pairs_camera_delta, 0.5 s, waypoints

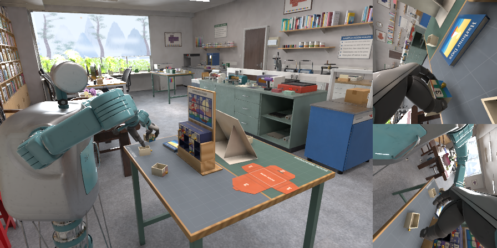R -217 81 1083, 39 79 46, -48 -25 84, 68, tips 15 5 125, 21 88 125, 4 88 126. L -241 93 1595, -27 78 57, -71 23 -66, 48, tips 15 -15 124, 21 -78 125, 4 -78 125. Base. Camera 628, -3 -95 -30

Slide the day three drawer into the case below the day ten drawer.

R: position x=+0 y=+0 z=+0 grip=+1 thumb thumb_x=+0 thumb_y=+0 thumb_z=+0 index index_x=+0 index_y=+0 index_z=+0 middle middle_x=+0 middle_y=+0 middle_z=+0 | L: position x=+39 y=+5 z=-55 rotation rx=+2.2 ry=+32.2 rz=+11.1 grip=-15 thumb thumb_x=+1 thumb_y=-18 thumb_z=-3 index index_x=+0 index_y=+12 index_z=-2 middle middle_x=+0 middle_y=+8 middle_z=-2 | base forward=+0 left=+0 turn_left=+0.0
